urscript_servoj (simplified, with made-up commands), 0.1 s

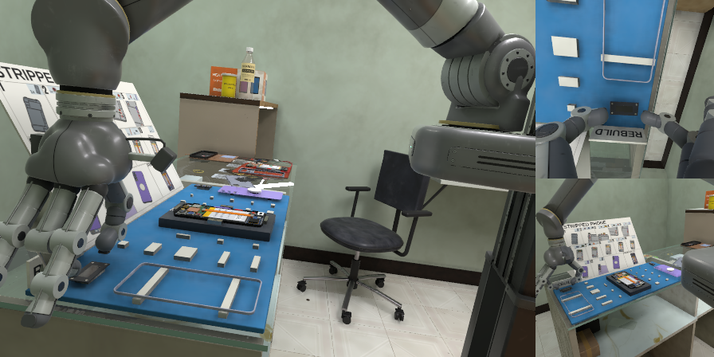R joints -33 55 18 78 -35 59 -66, 524 463 32, 0 0 -100, -30 96 0, 49, tips 0 -37 159, 30 125 157, 0 35 160, -30 125 157. Torso joints 906. Base. Camera 192 749 240, 34 -92 -21, -93 -37 10
servoj([-0.5829, 0.9603, 0.3179, 1.3609, -0.6099, 1.0218, -1.1545])
rq_move(174)
set_thumb([0.000, -0.037, 0.159])
set_index([0.030, 0.125, 0.157])
set_middle([0.000, 0.035, 0.160])
set_ring([-0.030, 0.125, 0.157])
set_torso([0.906])
set_base([0.000, 0.000, 0.0000])

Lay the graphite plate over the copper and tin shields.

servoj([-0.5850, 0.9760, 0.3134, 1.3565, -0.6084, 1.0068, -1.1414])
set_middle([0.000, 0.036, 0.160])
set_base([0.000, 0.000, -0.0003])
